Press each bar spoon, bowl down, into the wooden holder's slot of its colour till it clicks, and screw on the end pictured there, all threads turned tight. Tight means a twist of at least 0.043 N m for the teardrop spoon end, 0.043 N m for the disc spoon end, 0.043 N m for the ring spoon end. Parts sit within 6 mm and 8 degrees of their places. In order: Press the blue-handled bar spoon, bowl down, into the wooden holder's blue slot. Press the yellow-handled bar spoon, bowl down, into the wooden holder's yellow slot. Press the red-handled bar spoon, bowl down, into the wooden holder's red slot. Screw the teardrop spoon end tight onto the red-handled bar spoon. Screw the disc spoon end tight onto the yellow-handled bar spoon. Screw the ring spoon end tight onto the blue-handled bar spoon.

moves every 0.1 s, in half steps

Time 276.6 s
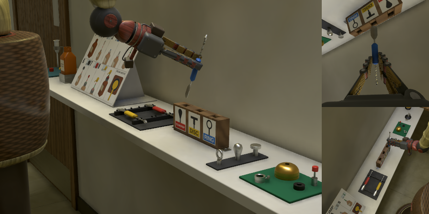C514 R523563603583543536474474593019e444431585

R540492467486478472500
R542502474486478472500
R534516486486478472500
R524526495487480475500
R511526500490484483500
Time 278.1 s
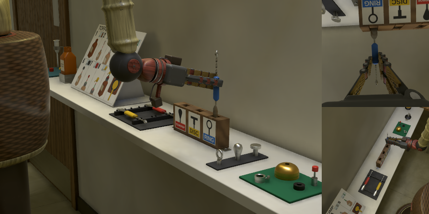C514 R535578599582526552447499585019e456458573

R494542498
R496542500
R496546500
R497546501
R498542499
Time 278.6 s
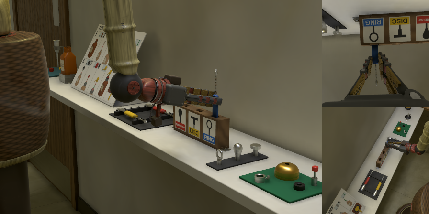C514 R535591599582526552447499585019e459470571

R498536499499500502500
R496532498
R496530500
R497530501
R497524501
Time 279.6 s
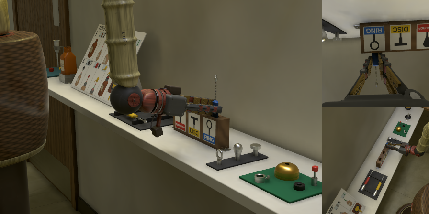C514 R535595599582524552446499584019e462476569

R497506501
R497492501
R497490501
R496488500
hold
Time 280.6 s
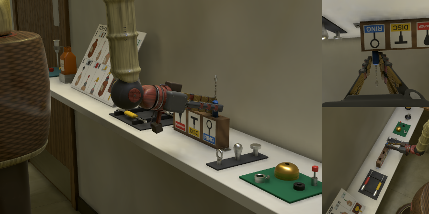C514 R535594599582526552447499585026e461472570

hold
hold
hold
hold
hold
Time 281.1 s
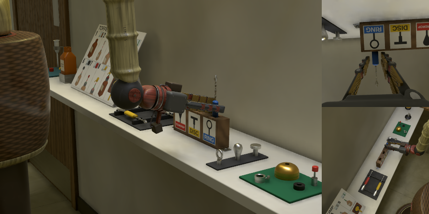C514 R535594599581527552447499585038e462472570

hold
hold
R474490484501502503500
R453482473504506506500
R446480473507514514500
R452484484512520523500
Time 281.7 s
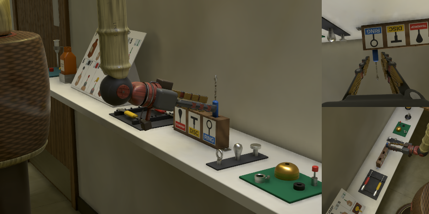C514 R528592595583529548451494587038e458468567

R456486501515522526500
R458486517514522528500
R458488526513522530500
R461490531513522530500
R461492535515522530500
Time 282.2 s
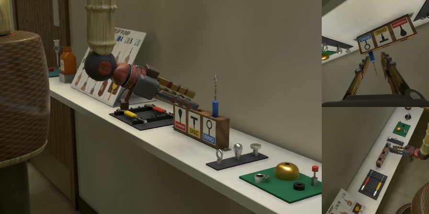C514 R517590598582545536474473593038e455453575

R462492538513520530500
R463492541511520531500
R462494543511522531500
R463494545511522531500
R462496547508522532500
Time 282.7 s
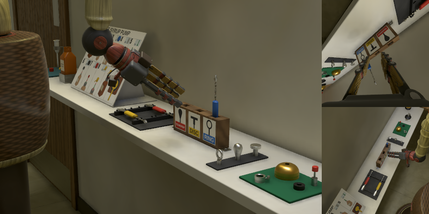C514 R508589609572564526502460591038e453440591

R462496547506522531500
R462496549506522531500
R461498551505522533500
R463498551504522532500
R461500551501522533500
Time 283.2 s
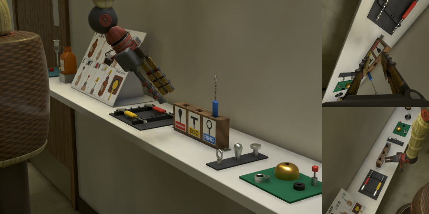C514 R498589622556581516532461586038e449428610

R460500552499522532500
R459502554498520534500
R459502554498518534500
R461502555500518535500
R459506554500518535500
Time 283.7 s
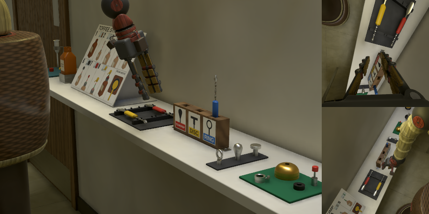C514 R488590636531595507558476578038e445422626

R459508554499516537500
R462510553498516536500
R462512553494516534500
R464516554493516532500
R467522551506516527500
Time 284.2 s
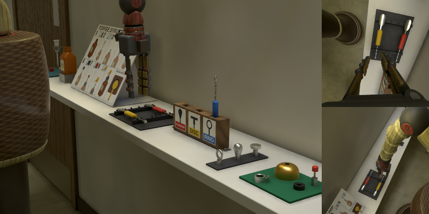C514 R479594650501600500573500568038e447425638

R473526547520518519500
R481534533526520516500
R492540523527520514500
R499536513522516509500
R502526505515512506500
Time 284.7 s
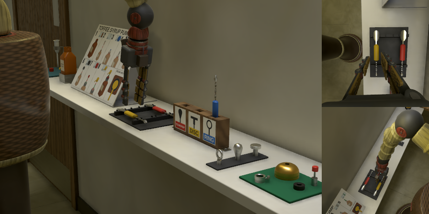C514 R475603659487597519583501555038e453435636

R502514501
hold
hold
hold
hold
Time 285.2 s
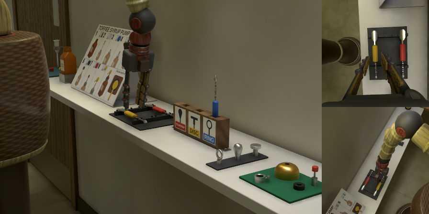C514 R475605659486597522585500553038e455438634

hold
R497498497
hold
hold
hold
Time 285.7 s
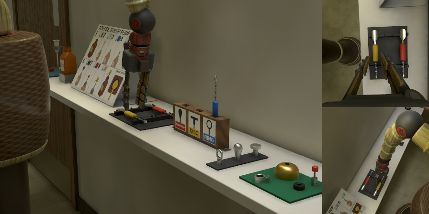C514 R475605659486597522585500553038e455438634

R496518500
R496536500
R496546500
R500538500
R498522499
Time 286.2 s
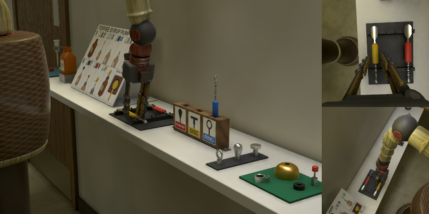C514 R475615659486597522585501553038e458446635

hold
R496496500501502498500
R496496500501502498462
hold
hold
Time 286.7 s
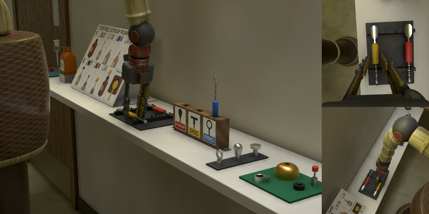C514 R475615659487597522585500553038e458446635

hold
hold
hold
hold
hold
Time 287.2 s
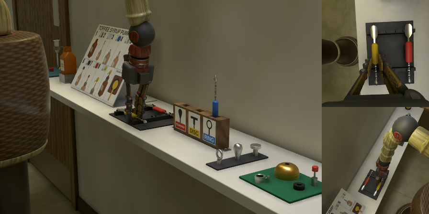C514 R475615659487597522585500553020e458447635

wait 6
R497496501
hold
hold
R496496500
hold
R496492498500498500500
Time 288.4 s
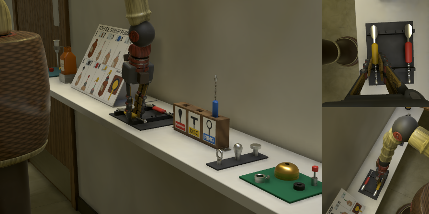C514 R475615659487597522585500553019e458446635

R498472499497496497500
R501448498492492492500
R506438492485484485500
R511444485480480481500e467446521
R516458483482482481500
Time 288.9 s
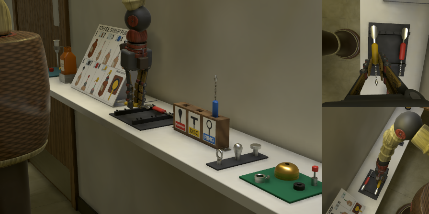C514 R477604657494599512579497561019e451435638

R518468484485486485500
R517474481487488486500
R519472480490488483500
R524464475498484475500e492470492
R528456471504480469500
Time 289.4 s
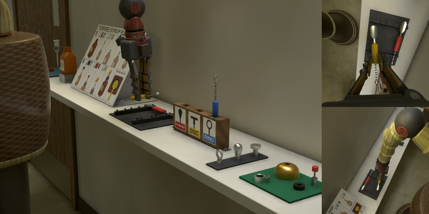C514 R483596653510599504570490571019e449426639

R533454464506478466500
R533456458502480464500
R533456458501480463500
R533458460496482463500
R533460460493482465500
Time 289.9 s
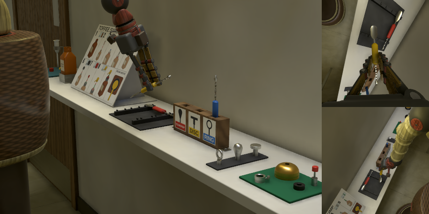C514 R492585643539591511549469582019e443420629

R533460460492484464500
R530460461492484464500
R528460460490484463500
R529460458490484463500
R529460458491482466500
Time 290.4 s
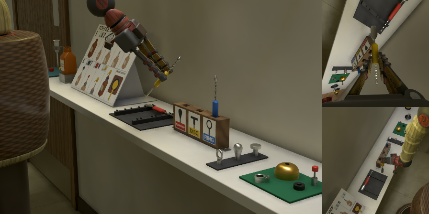C514 R500576633565575513524463590019e442420621

R529460458493478466500
R529462458492476468500
R531464459492476468500
R533466460492476468500
R532468461489474469500
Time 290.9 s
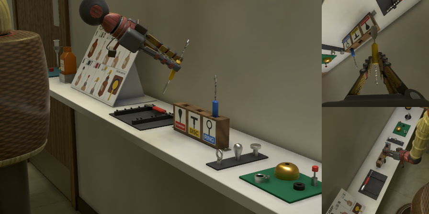C514 R509567622580555524494467594019e444424605

R534472462488474471500
R537476466488474471500
R539486471488474471500
R540500482487474470500
R538514492486474472500
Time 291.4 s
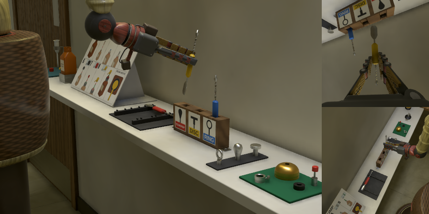C514 R520563614584537539465483592019e449433590

R530526502488474473500
R518530503489476476500
R505526504493484482500
R497516501496492489500
hold
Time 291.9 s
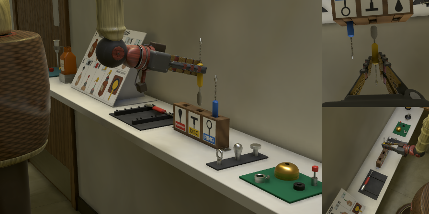C514 R525570615582525551448498585019e456448583

hold
R497496501
hold
hold
hold
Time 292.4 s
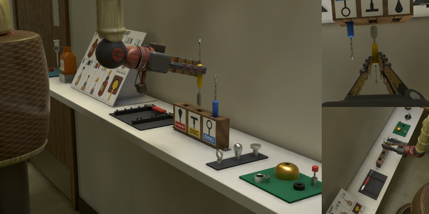C514 R525571615582525551448498585019e456449583

R498496499
hold
hold
R498506499498498499500
R498518499
R498536499
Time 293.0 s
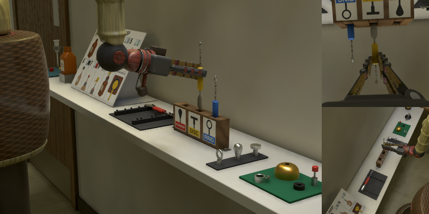C514 R525574615582526552447499585019e457451582

R498546499
R497548501499500502500
R496542500
R496542500
R496546500
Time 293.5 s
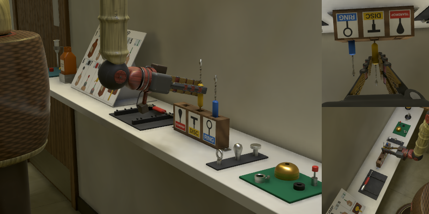C514 R525586615581526552447499584019e461462581

R496546500
R496542498
R498536499
R498530499
R498528499
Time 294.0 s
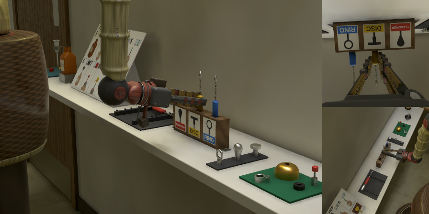C514 R525594615582524553446499584020e463473580

R497528501
hold
hold
hold
R497504501
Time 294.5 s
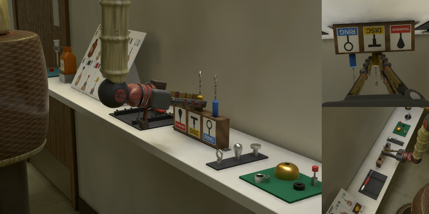C514 R525595615582524552446499584019e464475579

R497492501
R498490499
R496488498
hold
hold
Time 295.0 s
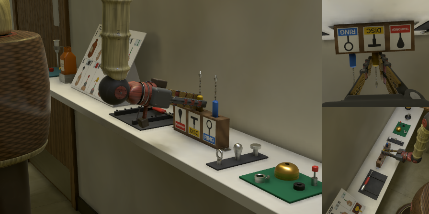C514 R525595615581526552447499585019e463472580

R496490498500500500519
hold
hold
hold
R496498500
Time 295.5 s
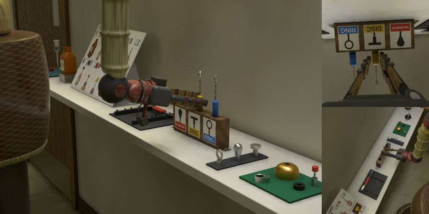C514 R525594614581526552447499585034e463471580

hold
hold
hold
hold
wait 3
R496496500
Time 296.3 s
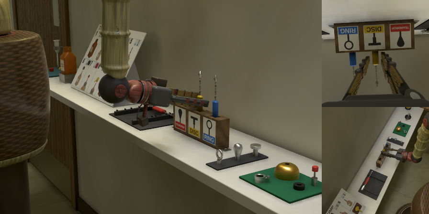C514 R525594615581526552447499584038e463471580

hold
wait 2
R473490486501504503500
R453484473504506506500
R446480473507514514500
R456484481512520523500
